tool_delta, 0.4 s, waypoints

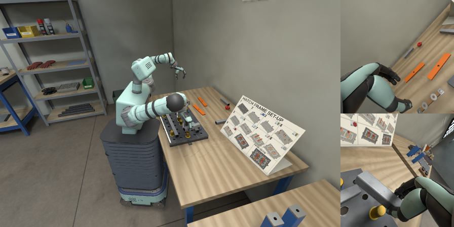R 86 682 871, 0 100 0, 47 0 -88, 19, tips 13 24 104, 18 54 105, 4 56 105. L 62 522 1372, 0 100 0, -97 0 -25, 45, tips 13 -10 104, 17 -67 105, 3 -69 105. Base. Camera 762, -3 54 84, 100 5 0

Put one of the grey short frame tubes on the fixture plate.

R479461513500499527485t504534484i498476489m500487495 L500500500500500500501t500501500i500499500 B500500500
